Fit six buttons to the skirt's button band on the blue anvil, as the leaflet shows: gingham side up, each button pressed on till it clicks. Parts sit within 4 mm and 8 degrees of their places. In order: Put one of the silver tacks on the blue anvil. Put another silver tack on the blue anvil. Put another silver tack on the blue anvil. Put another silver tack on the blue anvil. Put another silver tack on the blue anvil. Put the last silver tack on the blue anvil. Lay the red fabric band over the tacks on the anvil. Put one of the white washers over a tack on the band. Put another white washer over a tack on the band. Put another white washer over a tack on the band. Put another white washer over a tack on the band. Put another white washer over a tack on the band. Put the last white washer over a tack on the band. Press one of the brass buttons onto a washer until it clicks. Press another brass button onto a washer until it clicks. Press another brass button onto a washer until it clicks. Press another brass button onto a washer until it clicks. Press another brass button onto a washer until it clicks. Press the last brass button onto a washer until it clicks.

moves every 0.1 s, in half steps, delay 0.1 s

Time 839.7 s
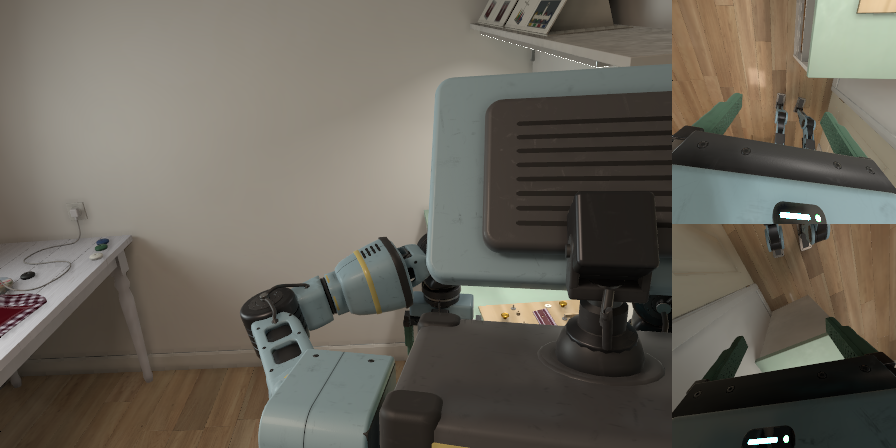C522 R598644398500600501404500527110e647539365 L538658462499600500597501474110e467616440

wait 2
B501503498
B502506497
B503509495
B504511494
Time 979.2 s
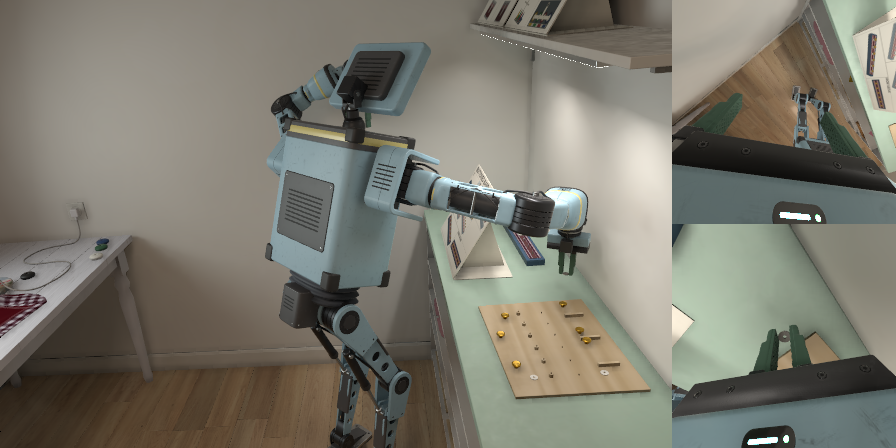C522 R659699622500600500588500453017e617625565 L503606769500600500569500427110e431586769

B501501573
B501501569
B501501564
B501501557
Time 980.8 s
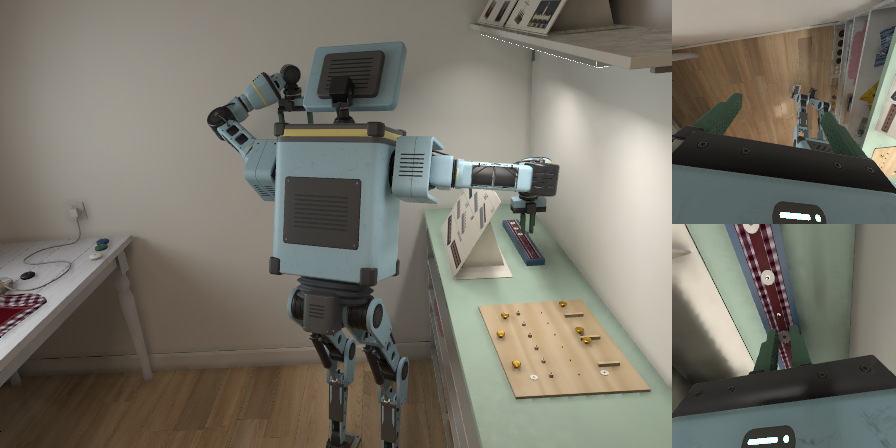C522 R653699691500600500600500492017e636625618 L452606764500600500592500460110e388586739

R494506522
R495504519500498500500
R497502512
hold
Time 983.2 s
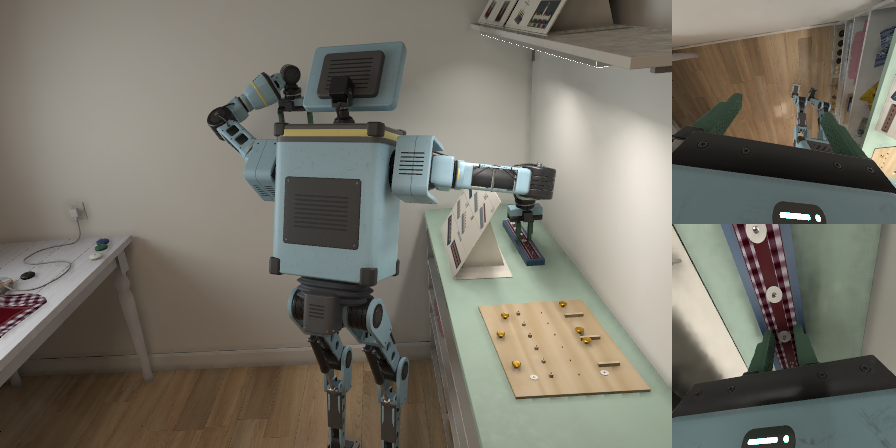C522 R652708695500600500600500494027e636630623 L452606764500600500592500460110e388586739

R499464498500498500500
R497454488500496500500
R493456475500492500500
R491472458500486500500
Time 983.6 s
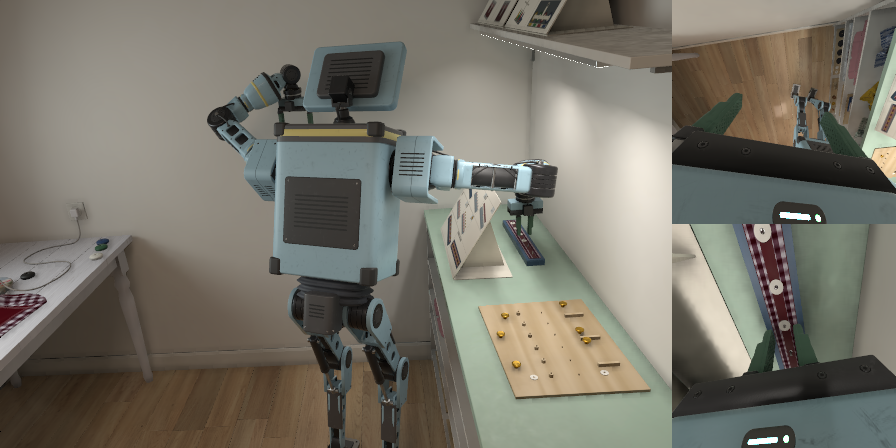C522 R651700692501600500600499497027e636626618 L451606764500600500592500460110e388586739

R487490449501484502500
R487500455501486502500
R490500467500490500500
R495500483
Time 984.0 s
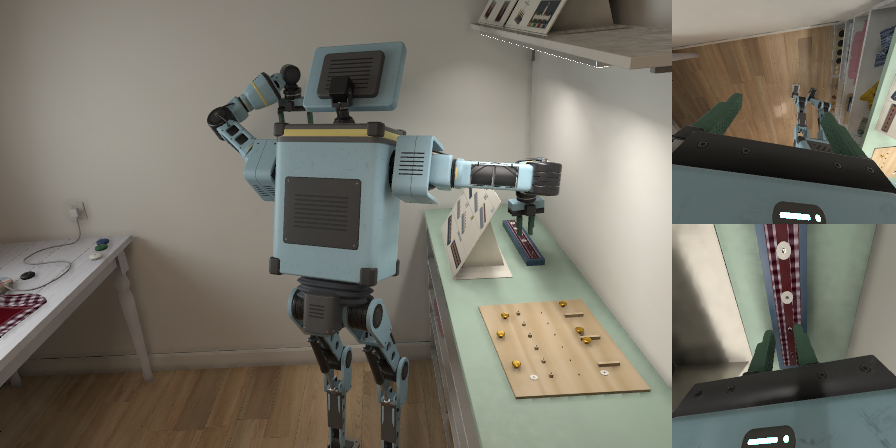C522 R649698683501600501600499508027e635622609 L452606764500600500592500460110e388586739

hold
hold
B500500499
B499499494
B498498485
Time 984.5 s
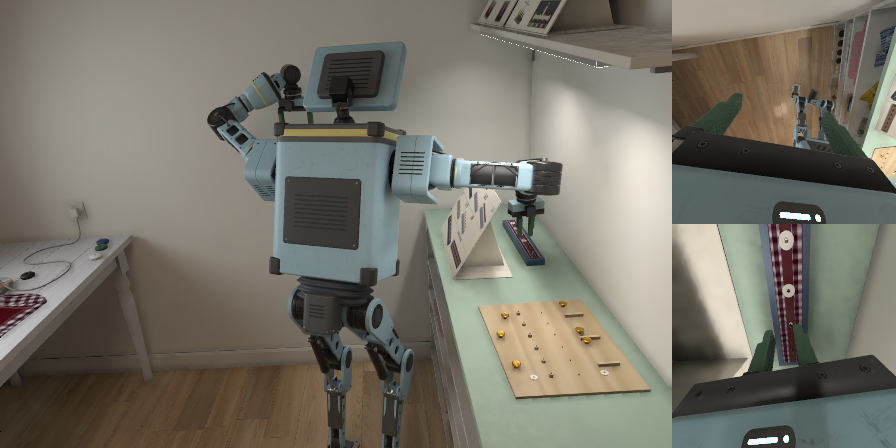C522 R649698681501600500600499508027e635622607 L452606764500600500592500460110e389586739

B496496474
B495495463
B493494453
B492493444
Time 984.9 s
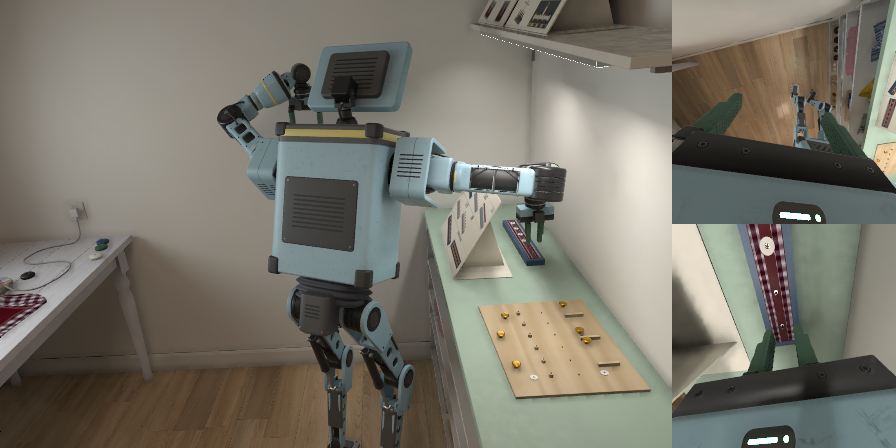C522 R653698661501600500600499497027e631622590 L467606765500600500587500450110e401586747

B491492438
B490491432
B489490427
B489490423
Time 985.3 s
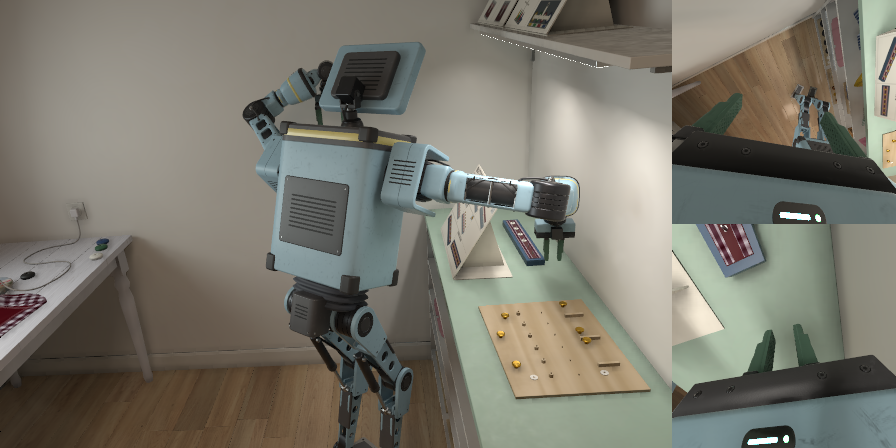C522 R654698616501600500596499473027e619622556 L498606761499600500573500431110e426586757

B489490422
R500500500 B488490422
B489490424
B489491427
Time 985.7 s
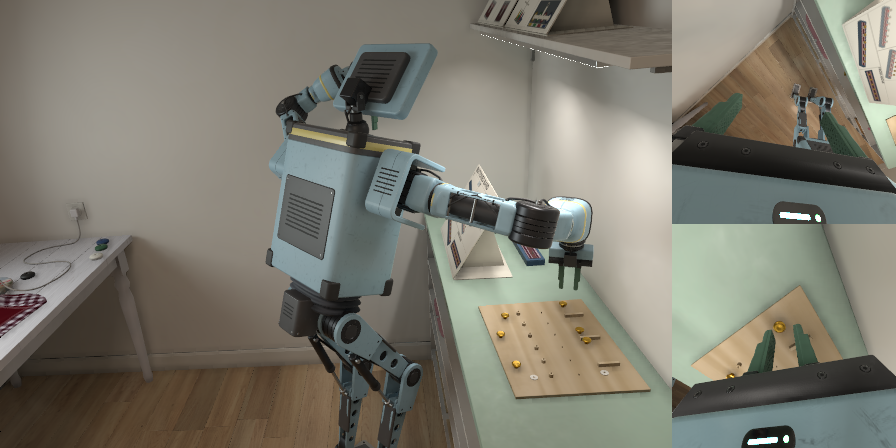C522 R647698577501600500589499454027e596622522 L524606751499600500557500418110e457586763

B490491432
B491492438
B492493446
B494494454
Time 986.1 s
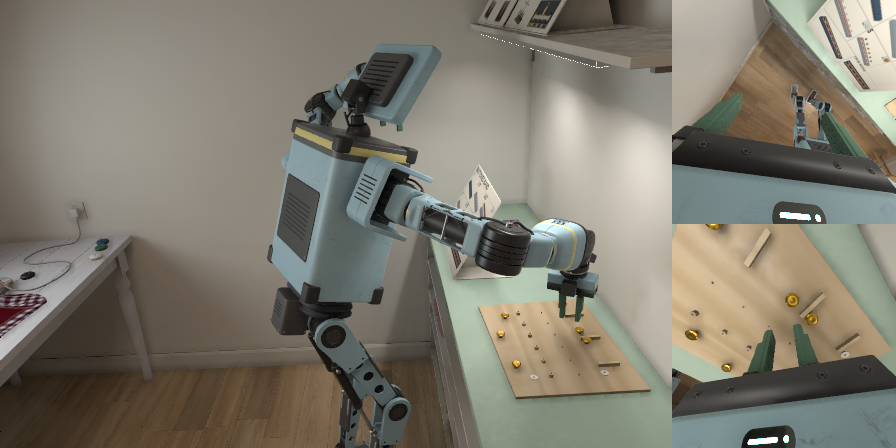C522 R633698543501600500578499438027e573621499 L545606738499600500540501408110e482586763

B495495463
B496496474
B498498485
hold
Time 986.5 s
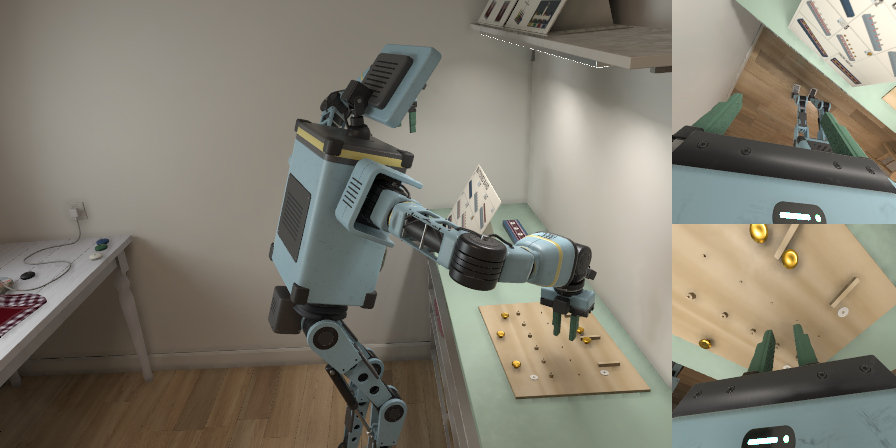C522 R625698529501600500573499431027e561622490 L554606730500600500532501405110e493586761

hold
hold
hold
hold
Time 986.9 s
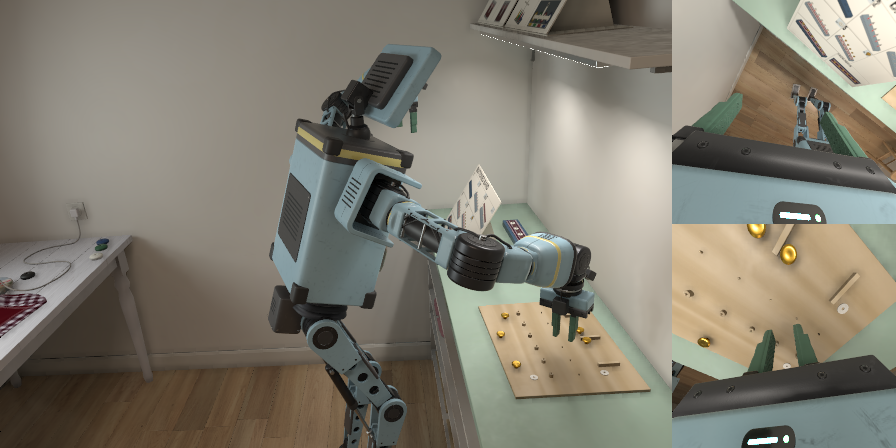C522 R625698530501600500573499431027e561622491 L554606731500600500532500405110e493586761

R514500484500496500500
R528500465500492500500
R542504449500490500500
R555508436500488500500
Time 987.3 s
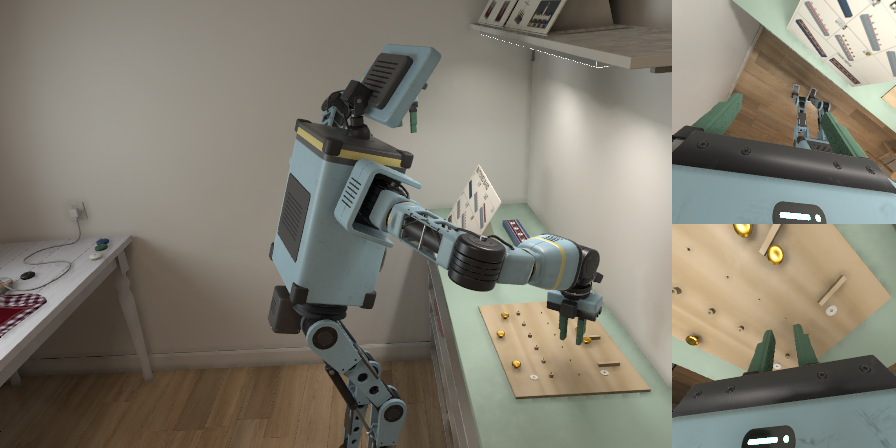C522 R630699523501600500576499435027e562622491 L554606731500600500532500405110e493586761

R556514432500490500500
R552520437500492500500
R542522451
R528518467
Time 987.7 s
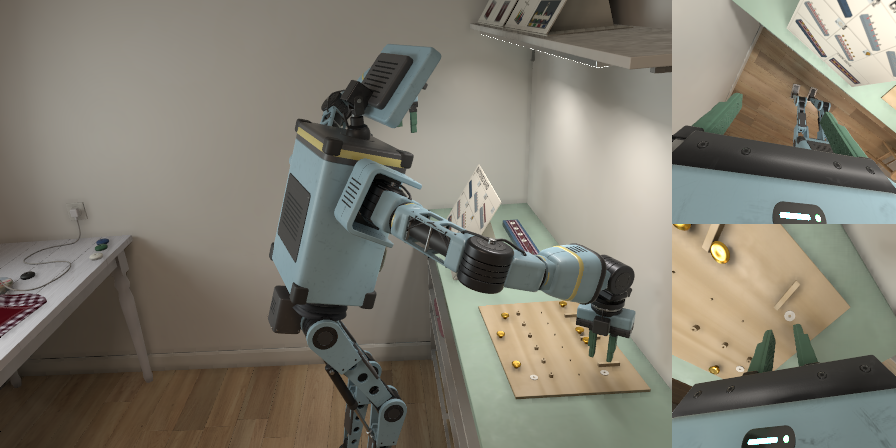C522 R641703509500600501580501440027e568626496 L554606731500600500532500405110e493586761

R512510483
hold
R500500500
hold
R501502503
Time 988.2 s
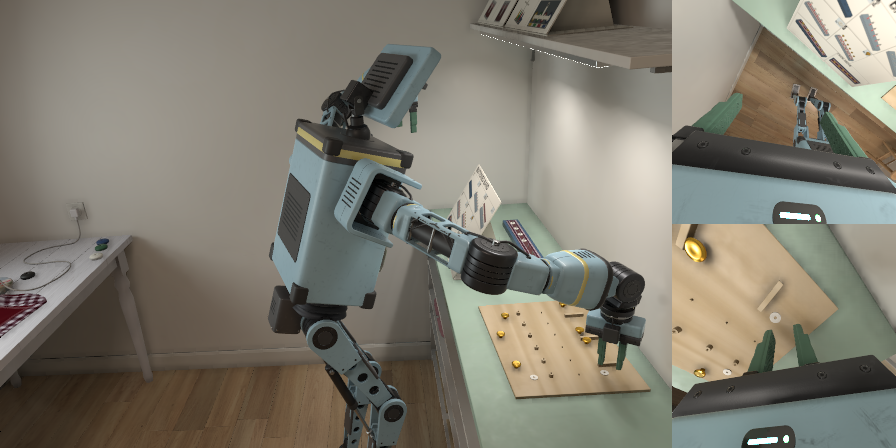C522 R643704507500600500580500440027e569627497 L554606731500600500532500405110e493586761

R500510513
R497520522
R498530520
R500532513
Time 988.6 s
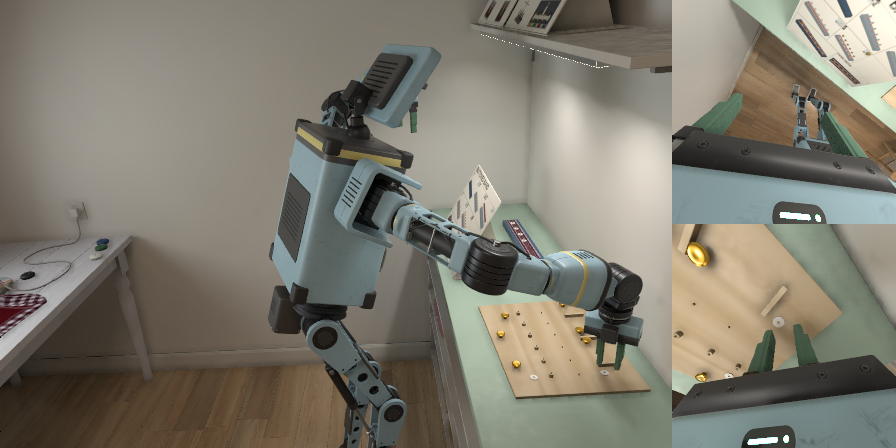C522 R643707510500600500580500440027e570629498 L554606731500600500532500405110e493586761

R501528504
R499522502
R500512500
hold
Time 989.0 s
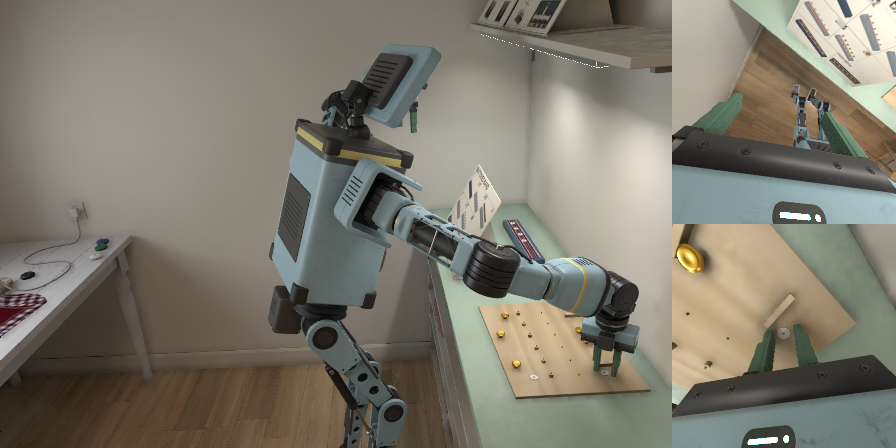C522 R643713512500600500580500440027e571631499 L554606731500600500532500405110e493586761

R498500499500500500486
hold
hold
hold
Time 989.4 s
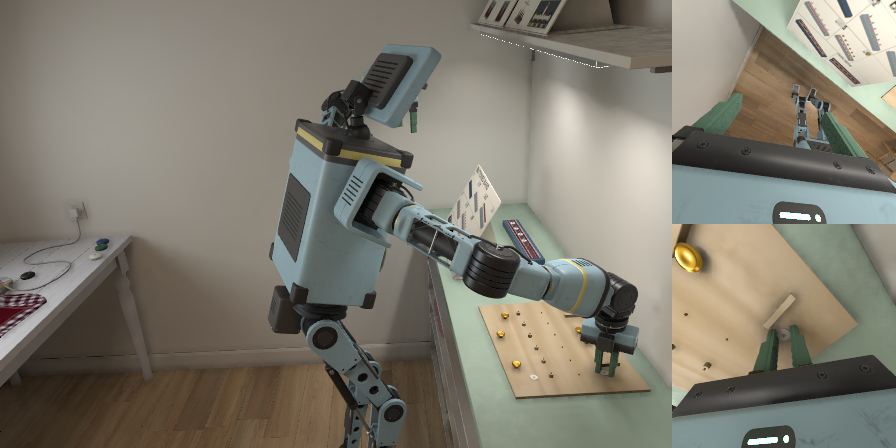C522 R643713511500600500580500440016e571631498 L554606731500600500532500405110e493586761

hold
hold
R502484501
R501464503
R499444510
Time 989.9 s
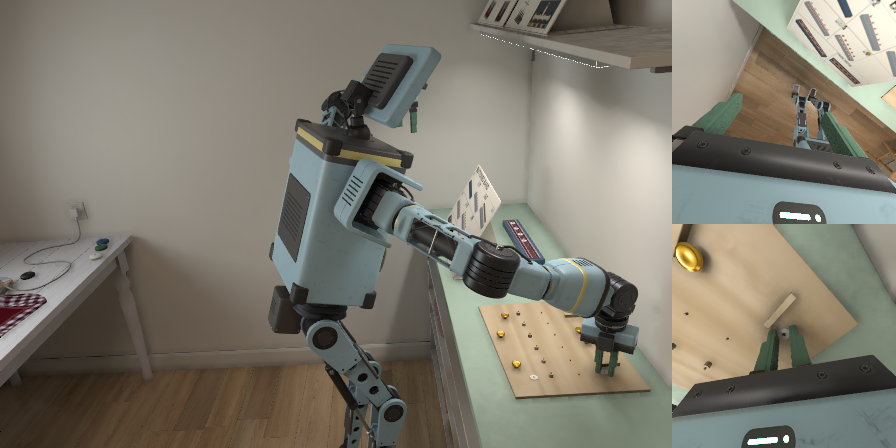C522 R643710511500600500580500439016e570629498 L554606731500600500532500405110e493586761

R496438524500502500500
R494454555500504500500
R491478584499506502500
R489494597499508502500e520502515
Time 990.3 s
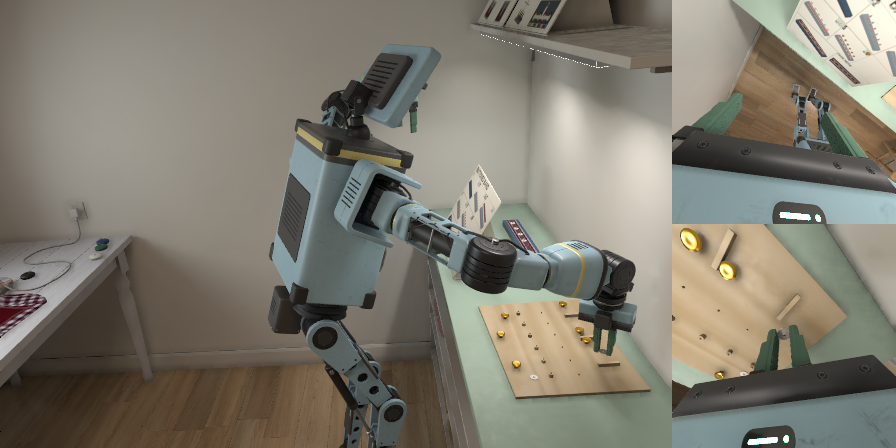C522 R641699523500600500578500437016e570627497 L554606731500600500532500405110e493586761

R490500600500508500500
R491502592500508500500
R490504581502506501500
R493502561502504501500
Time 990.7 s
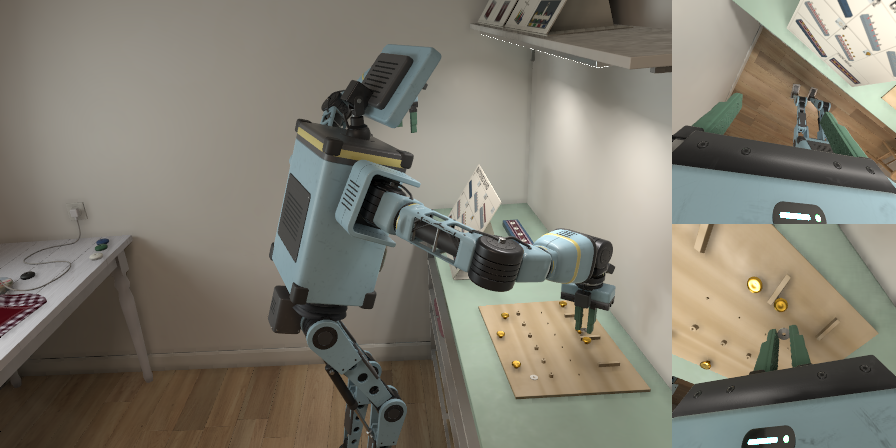C522 R639699541500600500574500433016e575629502 L554606731500600500532500405110e493586761

R494502542500504500500
R498500520
R500500506
hold
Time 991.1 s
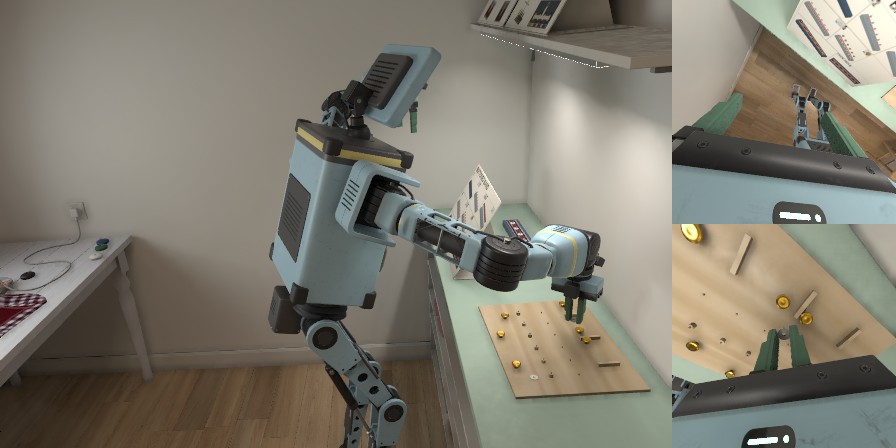C522 R638699549500600500573500431016e577630503 L554606731500600500532500405110e493586761

hold
B500500501
B501501507
B503504518
B505506530
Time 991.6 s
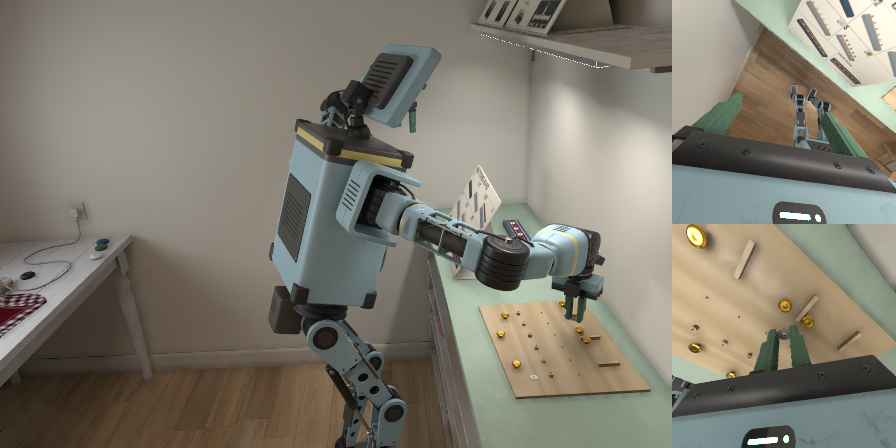C522 R641699555500600500575500434016e580630506 L550606734500600501535501406110e490586762

B506509542
B508511552
B509512561
B510513567
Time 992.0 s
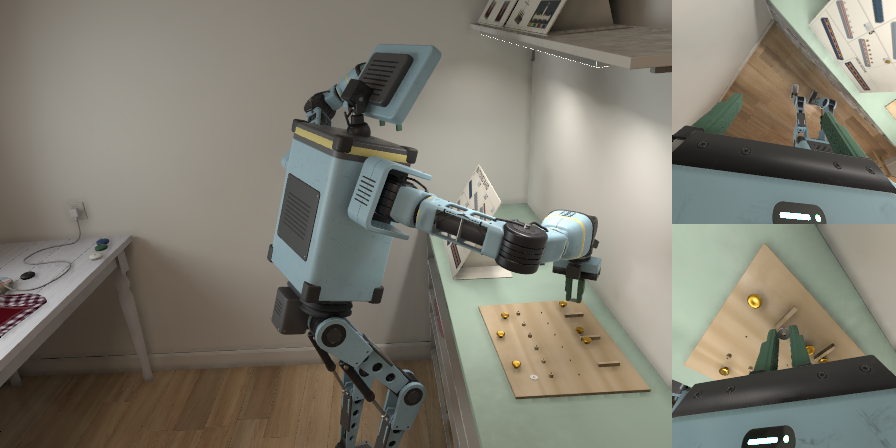C522 R652699587500600500585500448016e598630527 L532606748500600500551500414110e470586765

B510515572
B511516574
B511516575
B510515573
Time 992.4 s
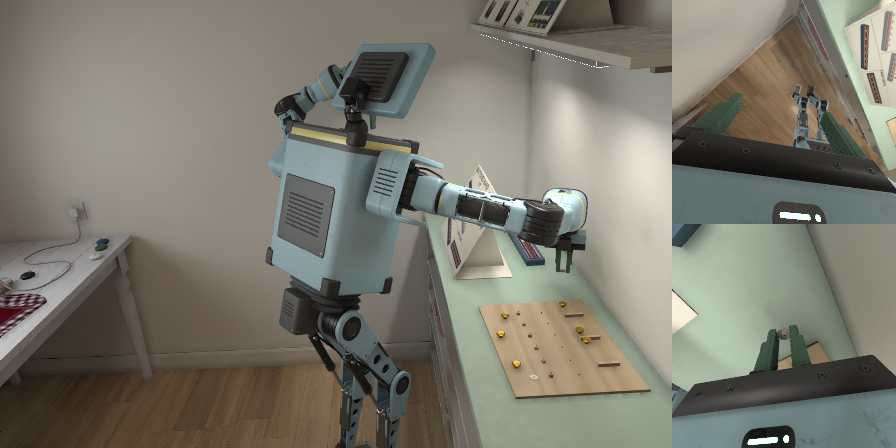C522 R657699627500600500594500466016e618630561 L508606761500600500567500425110e440586765

B510514569
B509512562
B508511555
B506509545
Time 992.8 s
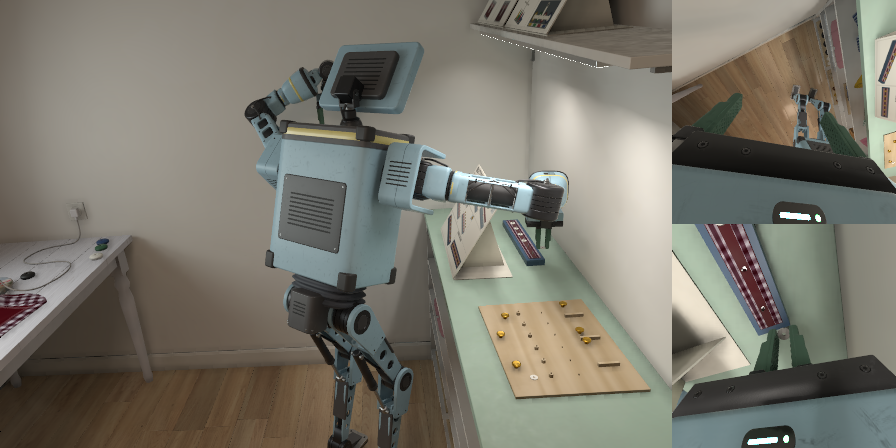C522 R654699666500600500599500485016e629630594 L482606768500600500580500440110e414586759

B505507534
B503504521
B501501509
hold
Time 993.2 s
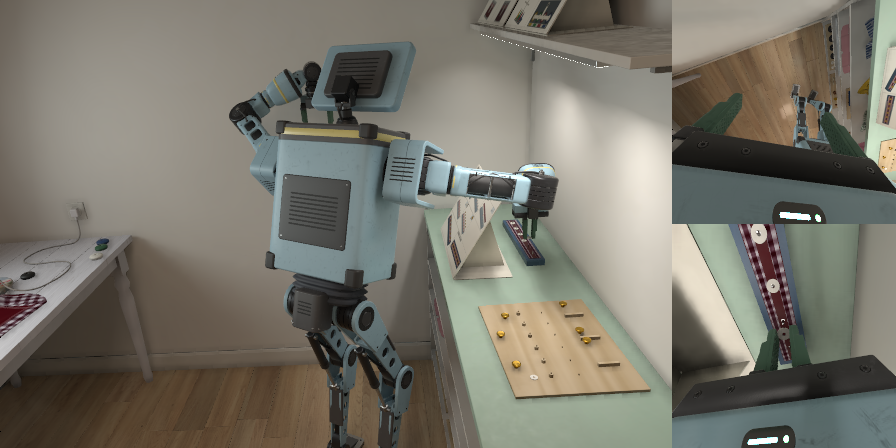C522 R651699680500600500600500492016e631630606 L472606770500600500584500446110e405586755

hold
hold
hold
R498514504
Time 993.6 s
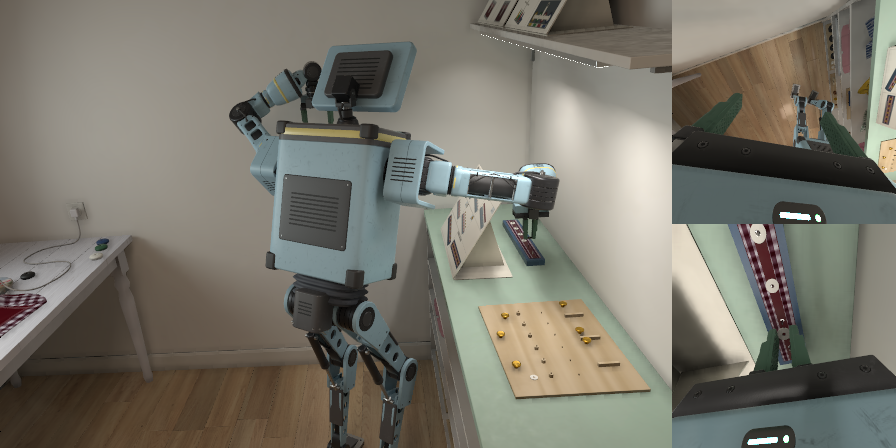C522 R651700680500600500600500492016e631630606 L472606769500600500584500446110e406586755

R498528504
R498530504
R498522501
hold
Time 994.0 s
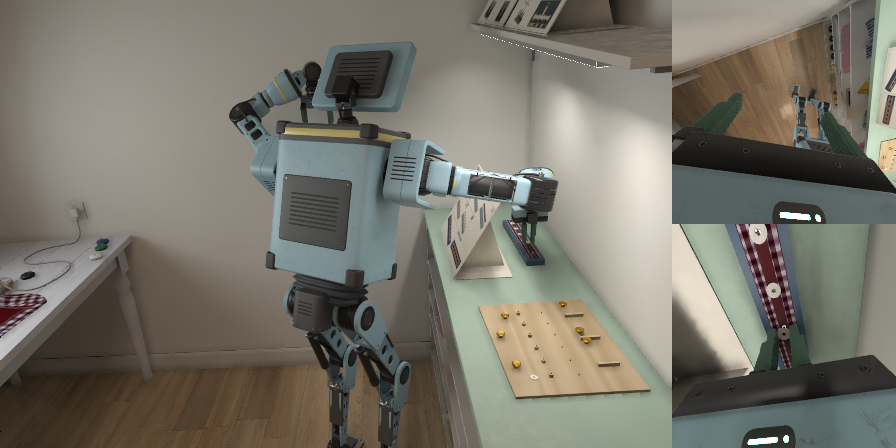C522 R651705680500600500600500492016e631632607 L472606769500600500584500446110e406586755

R500502500
hold
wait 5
R501508497
R501514497503500501500
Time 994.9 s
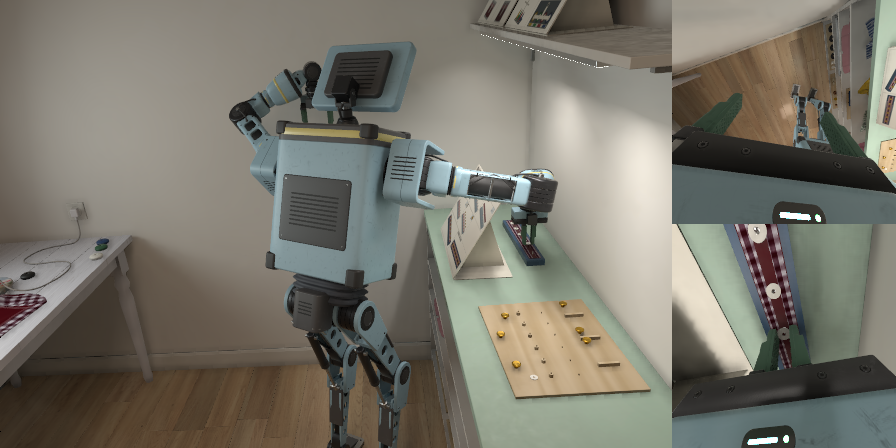C522 R651706680500600500600500492016e631633607 L472606769500600500584500446110e406586755

R501516497
R502512499500500500500
R500508500
hold
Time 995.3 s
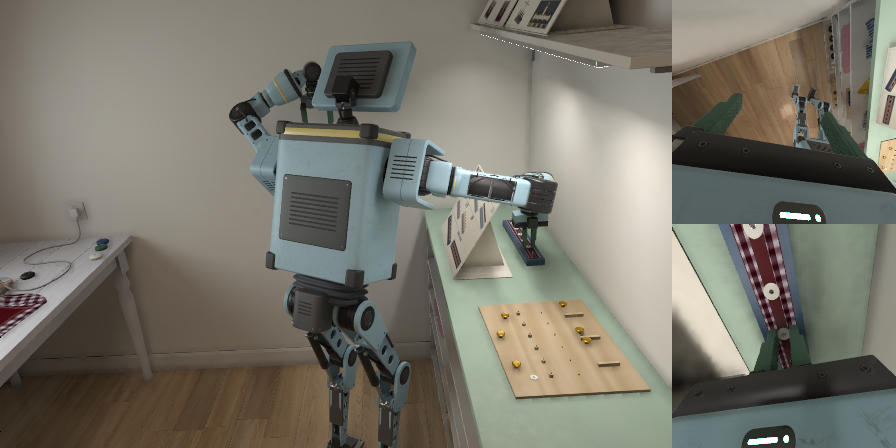C522 R651708680500600501600500492016e631633607 L472606769500600500584500446110e406586755

hold
R500500500
R500500500500500500511
hold
hold
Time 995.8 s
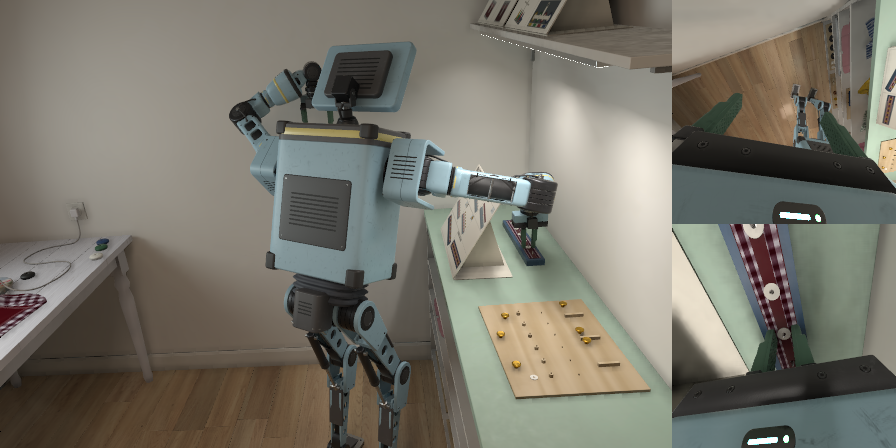C522 R651708680500600501600500492027e631633607 L472606769500600500584500446110e406586755

hold
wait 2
R500482500
R500464500
R503456501500496500500
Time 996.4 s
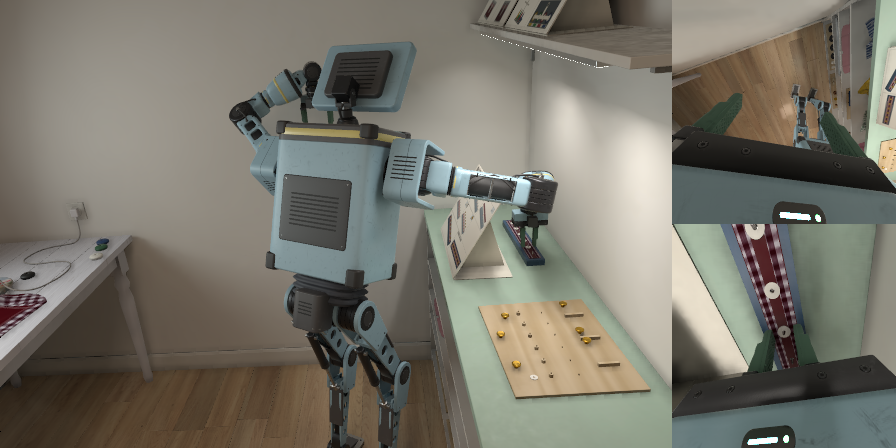C522 R651705680500600501600500492027e631632607 L472606769500600500584500446110e406586755

R503460498500490500500
R504476499500488500500
R504496499500488500500
hold
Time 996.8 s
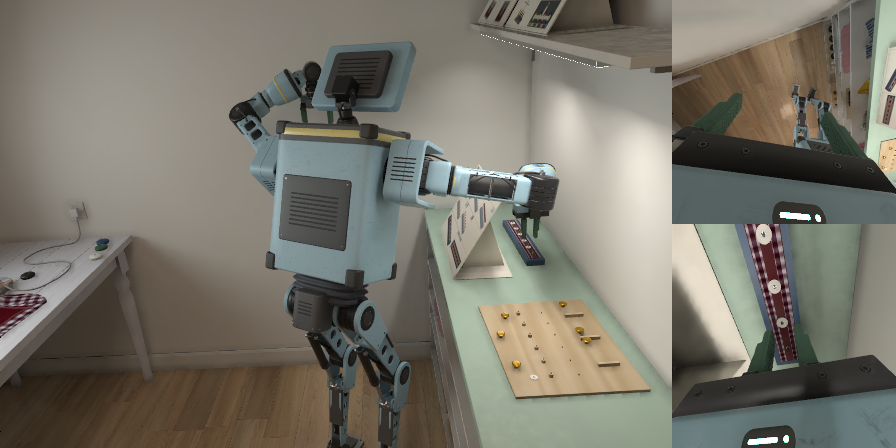C522 R652699680500600501600500500027e631630606 L472606769500600500584500446110e406586755

R502502499
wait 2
B500500499
B500499495
B499499487
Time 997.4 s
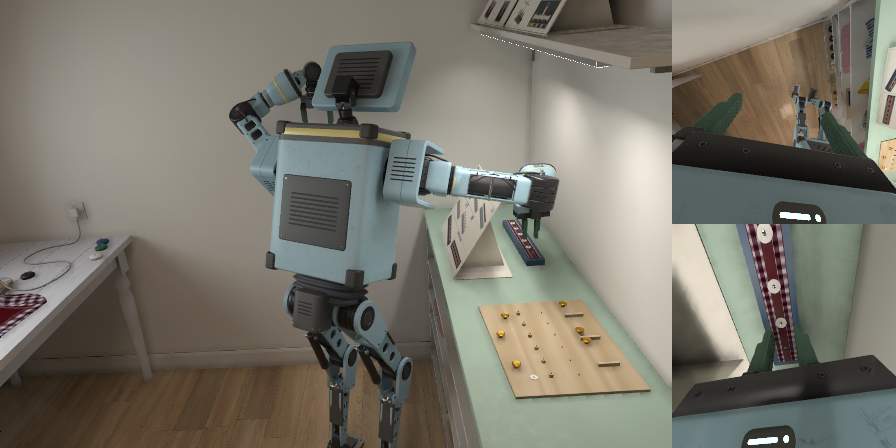C522 R652699679500600501600500500027e631630605 L473606770500600500584500445110e406586756

B498498477
B498497468
B498497459
B498496452
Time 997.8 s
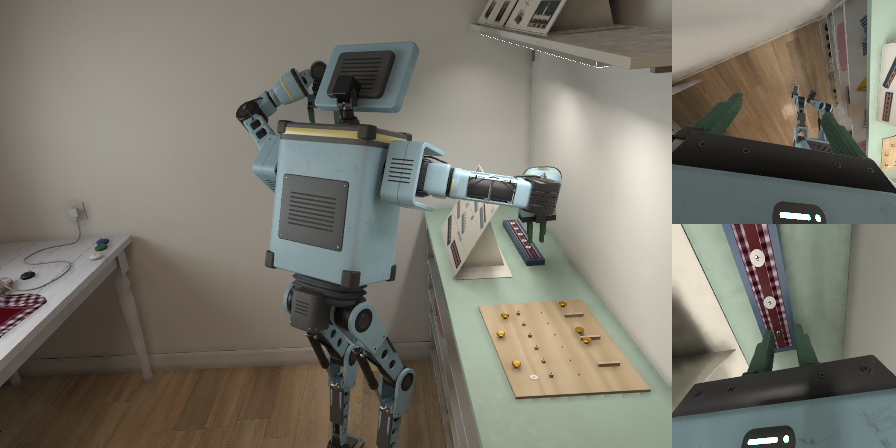C522 R655699665501600501600500493027e627630591 L483606769500600500579500439110e418586762

B497495444
B497495438
B496495432
B496494427
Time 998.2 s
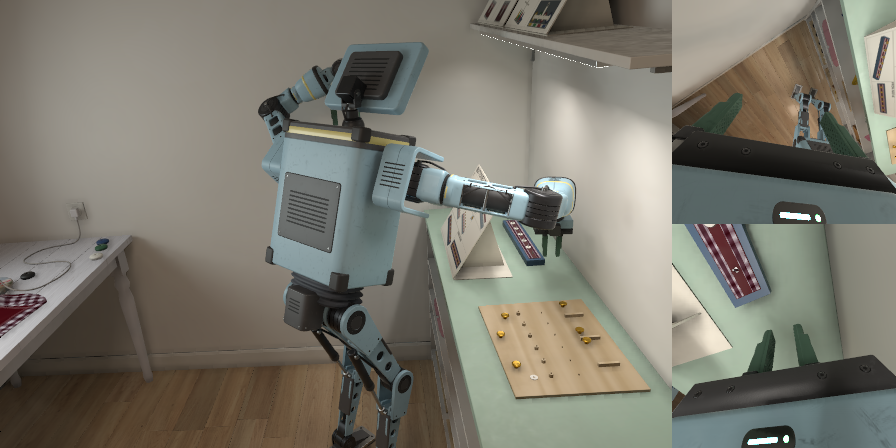C522 R657699634501600501597500475027e616630564 L506606767499600500567500426110e442586771

B496494423
R500500500 B496494422
B495494420
B495494420
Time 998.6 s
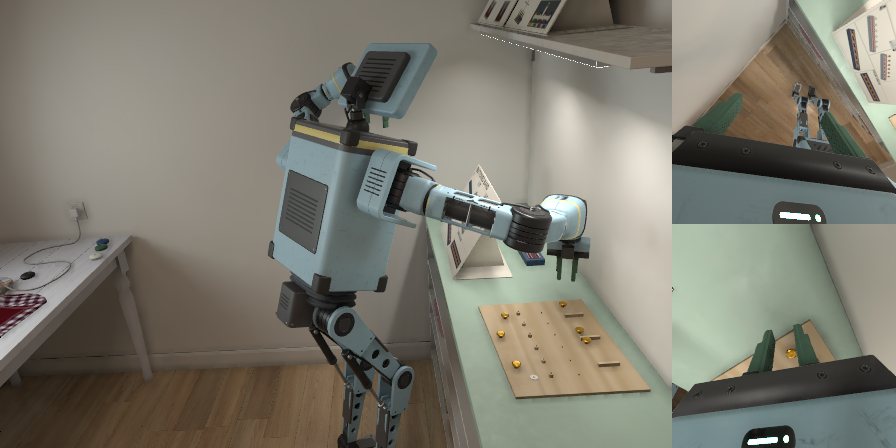C522 R651699592501600501588500453027e595630533 L536606757499600500548500412110e475586776

B495494421
B496494423
B496494426
B496494430
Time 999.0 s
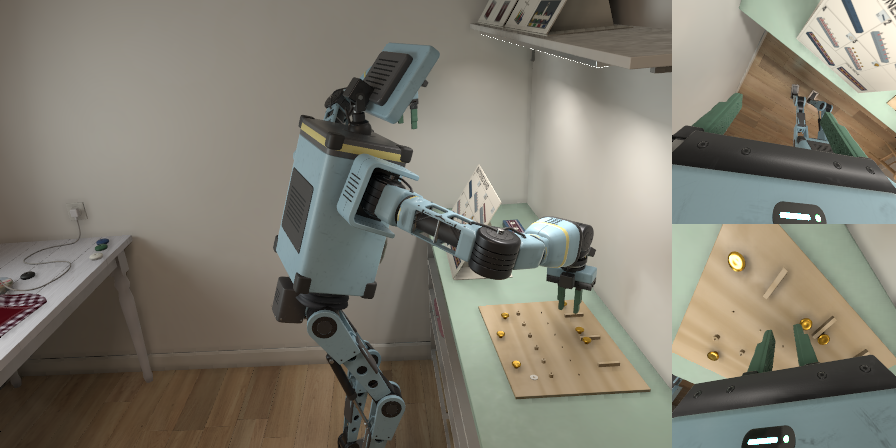C522 R633699548501600500573500431027e567630509 L566606737499600500523500403110e508586773

B497495436
B497495441
B497496448
B498496456
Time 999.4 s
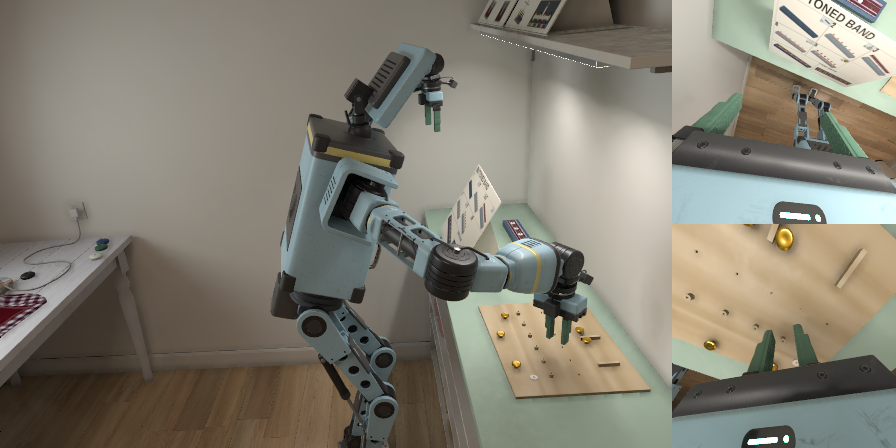C522 R616699524501600500560500420027e542630495 L581606722500600500507500400110e532586766

B498497465
B499498474
B499499483
B500499492
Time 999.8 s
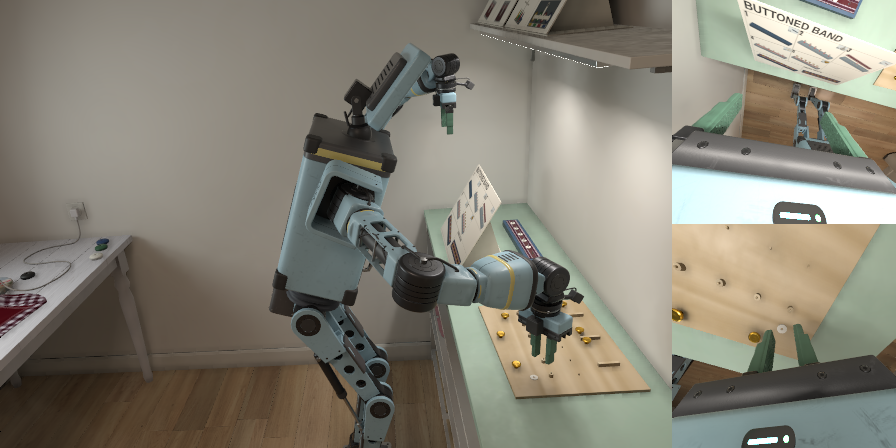C522 R604699510501600500552500415027e529630490 L589606711500600501497501400110e543586761

hold
hold
hold
hold
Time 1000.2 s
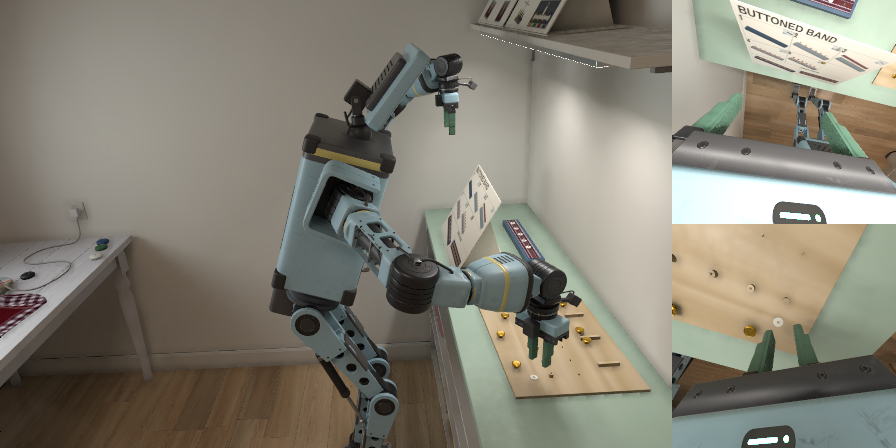C522 R603699510501600500551500414027e529630490 L589606710500600500496500400110e543586760

R494518504
R490536510
R490548510500500502500
R494546508
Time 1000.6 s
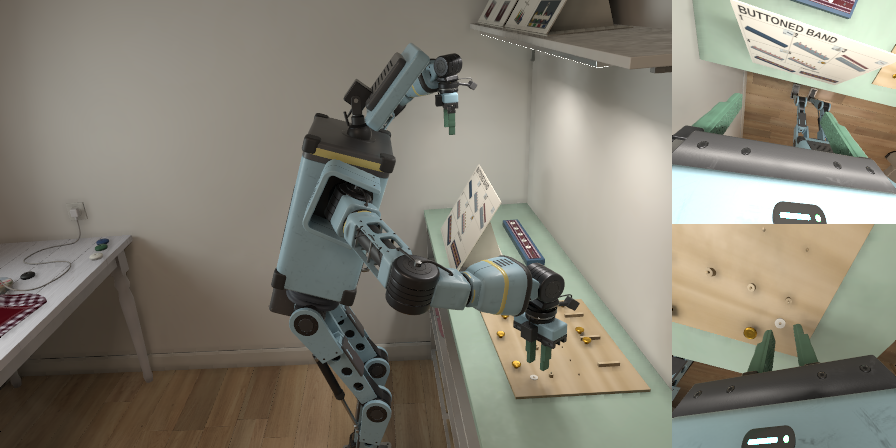C522 R602706511500600500551500414027e529633490 L589606710500600500496500400110e543586760

R494538504
R498528500
R500516498
hold
